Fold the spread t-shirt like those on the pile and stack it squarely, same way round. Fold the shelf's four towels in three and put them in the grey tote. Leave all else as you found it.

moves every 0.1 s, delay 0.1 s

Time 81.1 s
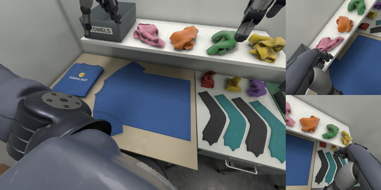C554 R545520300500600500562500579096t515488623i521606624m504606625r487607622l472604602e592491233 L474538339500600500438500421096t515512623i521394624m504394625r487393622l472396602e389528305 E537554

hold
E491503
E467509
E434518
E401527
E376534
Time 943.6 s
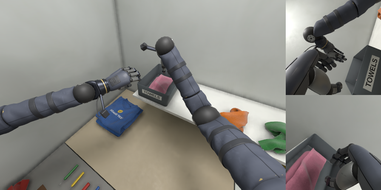C543 R536584392509598517545481587034t515522624i521571625m504571625r487572621l473574609e561588311 L490582359541556572423564493040t515481624i521426625m504426625r487425621l473423609e381571286 E500543

L476492511491483494500e495484496
L476489510493483492500e493485494
L477486509495483490500e495486495
L478484508497484489500e494488494
L479482507499486488500e495488494
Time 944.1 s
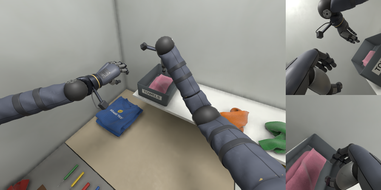C543 R536583392509598517545481587034t515522624i521571625m504571625r487572621l473574609e561588311 L476577365525564573439569461040t515481624i521426625m504426625r487425621l473423609e378563283 E500543

L480482506500487488500e495489494
L483482504501489488500e495492494
L484483503502490489500e497494495
L485483502503491489500e497494496
L488484501503493490500e498493496
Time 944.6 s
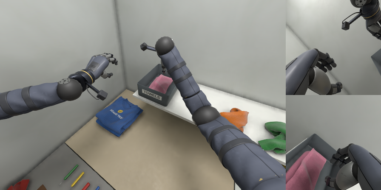C543 R536584392509598517545481587034t515522624i521571625m504571625r487572621l473574609e561588311 L466568369522558578466580450040t515481624i521426625m504426625r487425621l473423609e375558280 E500543

L490486500503495491500e499495497
L491488500502496493500e499496497
L493490500502496494500e500498499
L495493500502497496500e498498498
L497496500501499498500
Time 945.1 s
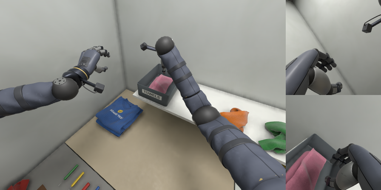C543 R536583392509598517545481587034t515522624i521571625m504571625r487572621l473574609e561588311 L460560369522552583483586451040t515481624i521426625m504426625r487425621l473423609e374555278 E500543

hold
hold
hold
B498500496
B493500486
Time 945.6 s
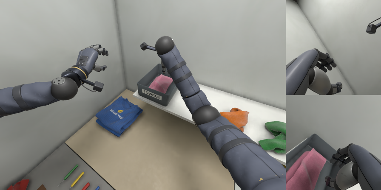C543 R536583392509598517545481587034t515522624i521571625m504571625r487572621l473574609e561588311 L459559369522550584487587452040t515481624i521426625m504426625r487425621l473423609e374555278 E500543

B486500471
R503499497501500500500 L503498497 B479501456
B473501444
R505498496 L505497496 B468502436
R503498497 L503499497 B464502429
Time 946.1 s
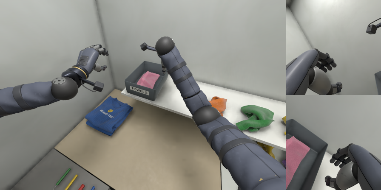C543 R536584392509598518545480587034t515522624i521571625m504571625r487572621l473574609e562588310 L460559369523550583487586452040t515481624i521426625m504426625r487425621l473423609e375555277 E500543

B463503425
B463503425
B464503428
B466502435
B470502443
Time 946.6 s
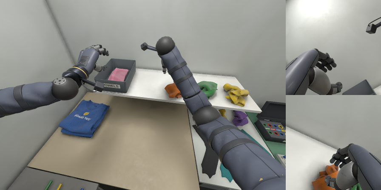C543 R536583392509598518545480587034t515522624i521571625m504571625r487572621l473574609e559588314 L460559369522550584487587452040t515481624i521426625m504426625r487425621l473423609e373555277 E500543

B476502452
B482501464
R497501503 L497501503 B489501480
L496501503500500499500 B496501493
R496501503
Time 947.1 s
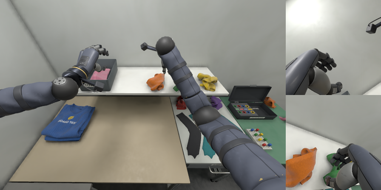C543 R536583393509598518545480587034t515522624i521571625m504571625r487572621l473574609e560588312 L459558370522550584487587452040t515481624i521426625m504426625r487425621l473423609e373555279 E500543

R497501502
hold
hold
hold
hold
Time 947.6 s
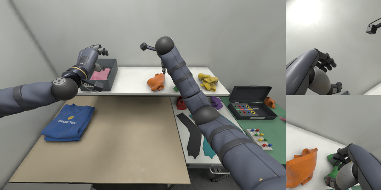C543 R536583392509598518545480587034t515522624i521571625m504571625r487572621l473574609e561588311 L459559369523550584487587452040t515481624i521426625m504426625r487425621l473423609e374555278 E500543

hold
hold
hold
R505499494501498500500 L505504502499502500500t500502500i500498500m500498500r500498500l500498500 B500500500
R510497487502496499500 L510509505498505501500
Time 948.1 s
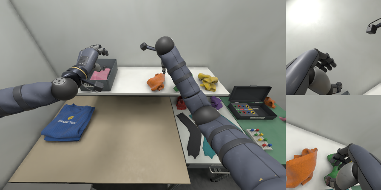C543 R536583392509598518545480587034t515522624i521571625m504571625r487572621l473574609e561588311 L459559369523550584487587452040t515481624i521426625m504426625r487425621l473423609e374555278 E500543

R517496479503494499500e525514491 L517517510497508502500
R522497473504492499500e539514488 L523523514496510503500
R526498467505490499500e546517482 L529528518495513503500
R529498463506488498500 L532531520494515503500
R530498461506488498500 L532531521494515503500
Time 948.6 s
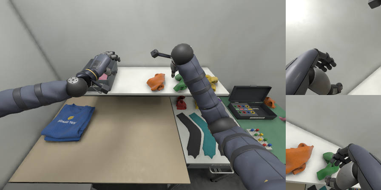C543 R545582381508596526533473590034t515522624i521571625m504571625r487572621l473574609e577596305 L470569375534556576476583450044t515483624i521424625m504424625r487423621l473421609e379557285 E500543

R529499461506488498500 L531530521494515503500
R527500461506488498500 L531529521495515503500
R527501461506487498500 L531529521495515503500
R528502462505485500500 L531529522495513504500
R528504463505484501500 L532527523495512505500
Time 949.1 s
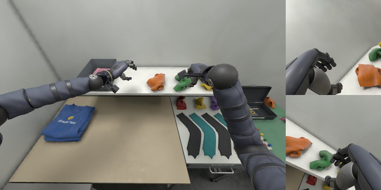C543 R561581358503591540508460591034t515522624i521571625m504571625r487572621l473574609e598606287 L489588387550567555455575451044t515483624i521424625m504424625r487423621l473421609e391564298 E500543

R528506463506484501500 L533527522496512505500
R526507464506484500500 L531525522496512504500
R522508467505485500500 L528523520497511504500
R519508472504487501500 L523519519497509504500e541513516
R514506479503491501500 L516515514498506503500e533510512
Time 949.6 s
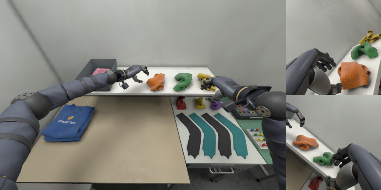C543 R572584341491587548484451586034t515522624i521571625m504571625r487572621l473574609e615612254 L505601397554574540440567457044t515483624i521424625m504424625r487423621l473421609e412570310 E500543

R509504487502494500500 L510511510499504502500
R504502494 L504504505
hold
R499500499500500500500 L499500500
hold
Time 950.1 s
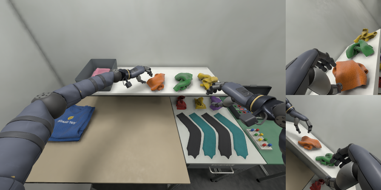C543 R577586335486585550476448582034t515522624i521571625m504571625r487572621l473574609e616615242 L510605402555576534435564460044t515483624i521424625m504424625r487423621l473421609e423573313 E500543

R500500500
hold
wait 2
R500500500
hold
hold
